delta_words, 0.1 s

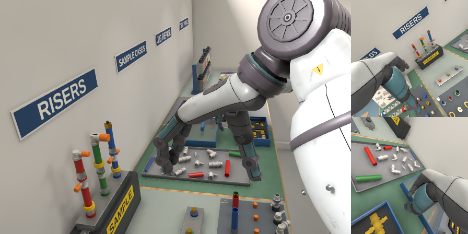R 216 630 1236, 5 99 10, -95 7 -29, 9, tips 21 37 153, 23 79 155, 8 54 93. L 43 268 388, 0 100 0, 94 0 -33, 119, tips 22 14 152, 30 -130 154, 6 -130 154. Base. Camera 714, -2 41 91, 100 6 0

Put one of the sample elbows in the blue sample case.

R left 43 down 3 near 37 tipaway 2 ccw 11 tipright 1t500500500i500500500m500500499 L down 1 tipaway 0 B500500500
